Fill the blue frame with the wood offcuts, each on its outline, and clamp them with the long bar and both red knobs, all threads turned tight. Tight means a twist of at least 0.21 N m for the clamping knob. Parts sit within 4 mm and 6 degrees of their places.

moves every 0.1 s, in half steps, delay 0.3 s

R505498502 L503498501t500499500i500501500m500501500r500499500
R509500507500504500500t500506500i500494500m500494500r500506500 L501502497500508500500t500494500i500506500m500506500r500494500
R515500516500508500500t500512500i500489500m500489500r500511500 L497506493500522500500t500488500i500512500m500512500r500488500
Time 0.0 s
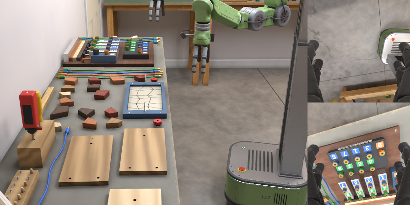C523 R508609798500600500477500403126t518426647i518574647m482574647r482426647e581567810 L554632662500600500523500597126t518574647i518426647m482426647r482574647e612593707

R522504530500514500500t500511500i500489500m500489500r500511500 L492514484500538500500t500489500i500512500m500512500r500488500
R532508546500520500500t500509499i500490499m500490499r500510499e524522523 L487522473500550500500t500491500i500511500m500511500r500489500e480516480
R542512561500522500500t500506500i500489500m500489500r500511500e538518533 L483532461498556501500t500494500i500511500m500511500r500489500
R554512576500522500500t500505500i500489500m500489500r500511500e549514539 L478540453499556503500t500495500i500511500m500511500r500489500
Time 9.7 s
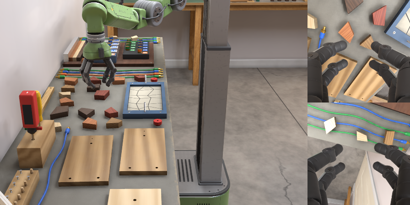C523 R443610889500600500405500470051t518467646i518534646m482534646r482466647e494563834 L456624591500600500588500547039t518527647i518473647m482473647r482527647e499576653

hold
hold
R502510499 L503498501
R499524498
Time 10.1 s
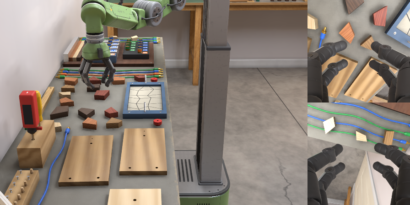C523 R442610889500600500405500470051t518467646i518534646m482534646r482466647e494563834 L455625590500600500588500547039t518527647i518473647m482473647r482527647e499576653

R497544499
R495560498
R494580496
R494596496
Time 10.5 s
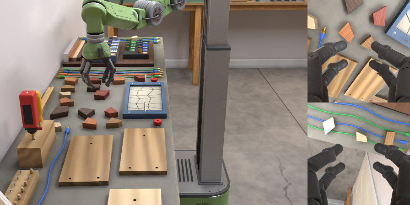C523 R442615889500600500405500470051t518467646i518534646m482534646r482466647e494567834 L455625590500600500588500547039t518527647i518473647m482473647r482527647e499576653

R494602496501498502500
R494600496
R496584495
R497566497
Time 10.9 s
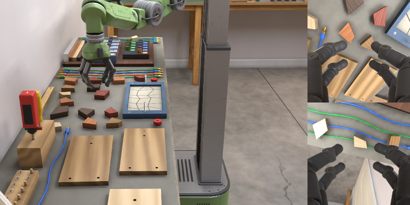C523 R441632888501600500405500470051t518467646i518534646m482534646r482466647e494576833 L455625590500600500588500547039t518527647i518473647m482473647r482527647e499576653

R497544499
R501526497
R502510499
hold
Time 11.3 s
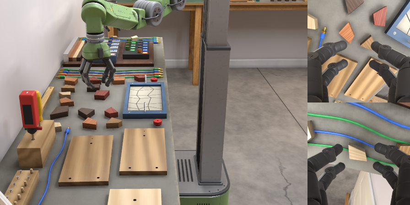C523 R439649887500600500405500469051t518467646i518534646m482534646r482466647e493582833 L455625590500600500588500547039t518527647i518473647m482473647r482527647e499576653

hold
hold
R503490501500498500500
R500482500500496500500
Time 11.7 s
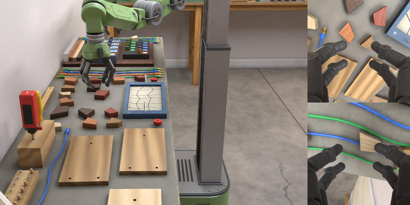C523 R439651887500600500405500469051t518467646i518534646m482534646r482466647e493583833 L455625590500600500588500547039t518527647i518473647m482473647r482527647e499576653

R485476495500494500500
R472476489500492500500
R467488487500490500500
R472504487500492500500e478488504
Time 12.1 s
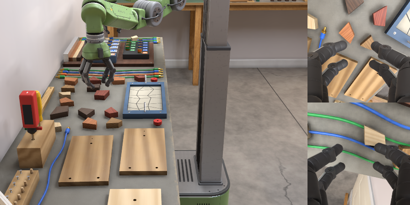C523 R439649887500600500405500468051t518467646i518534646m482534646r482466647e493582833 L455625590500600500588500547039t518527647i518473647m482473647r482527647e499576653

R482512492498494501500e486492503
R495512498e494498502
R503508501500498500500e498502501
hold
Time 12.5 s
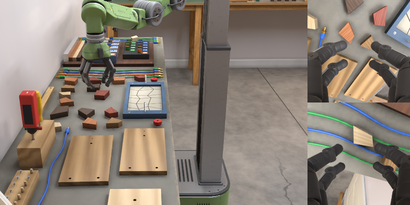C523 R431648884500600500408500461051t518467646i518534646m482534646r482466647e489579833 L455625590500600500588500547039t518527647i518473647m482473647r482527647e499576653

hold
hold
R501512497501500504500
R500526496500498506500
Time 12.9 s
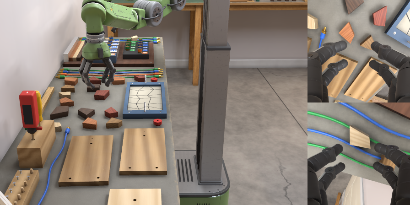C523 R432649884500600500408500460051t518467646i518534646m482534646r482466647e489579833 L455624590500600500588500547039t518527647i518473647m482473647r482527647e499576653

R501536497500498506500
R500536500
R502530499
R502520499
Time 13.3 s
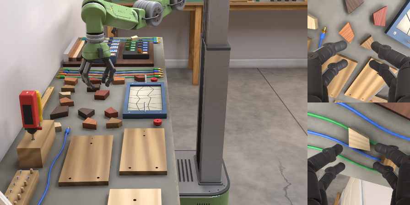C523 R431654884497600500409497460051t518467646i518534646m482534646r482466647e490582832 L455625590500600500588500547039t518527647i518473647m482473647r482527647e499576653

R502510499
hold
hold
hold
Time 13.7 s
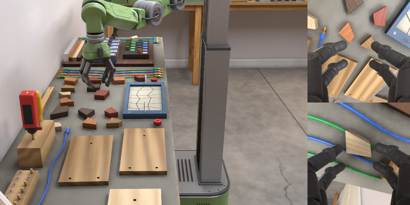C523 R431659884497600500409497460051t518467646i518534646m482534646r482466647e490583832 L455625590500600500588500547039t518527647i518473647m482473647r482527647e499576653

Rt500504500i500495500m500495500r500505500
hold
Rt500504500i500495500m500495500r500505500
Rt500504500i500495500m500495500r500505500
Rt500504500i500495500m500495500r500505500
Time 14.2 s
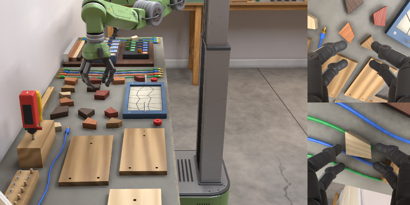C523 R431659883497600500409497460047t518469646i518532647m482532647r482468647e490584832 L455625590500600500588500547039t518527647i518473647m482473647r482527647e499576653

Rt500502500i500496499m500496499r500504499
Rt500505499i500492498m500493498r500507498
Ri500492498m500494498r500506498
R503496501t500507499i500491498m500494499r500506499
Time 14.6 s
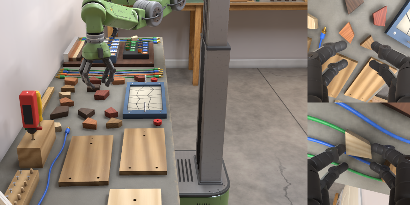C523 R431659884497600500409497460039t518472646i518527647m482526646r482474647e490583832 L455625590500600500588500547039t518527647i518473647m482473647r482527647e499576653

R503488501r500504499
R503476501i500491498m500497500
R502466499r500502500
R502458499i500492498m500501500r500500501
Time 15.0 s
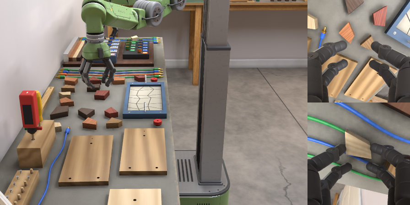C523 R431658884497600500409497460037t518473647i518526646m482519645r482481645e490583832 L455625590500600500588500547039t518527647i518473647m482473647r482527647e499576653

R502456499t500505499i500493499m500502501r500498501
R501458491500492500500t500504499i500495499m500504501r500496501
R504466471498480501500t500503499i500496500m500504501r500496501
R507466444498466501500m500504501r500496501
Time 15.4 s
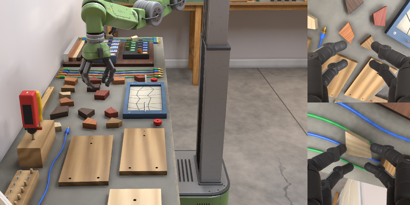C523 R431651884496600501409497460037t518473647i518526646m482518645r482482645e491582831 L455625590500600500588500547039t518527647i518473647m482473647r482527647e499576653

R507454416500452500500t500502499
R506448397500446500500t500504499i500493498m500499500r500501500
R507452388500444500500t500505499i500491498m500496499r500504499
R507464384500442500500t500506498i500490497m500495498r500505498
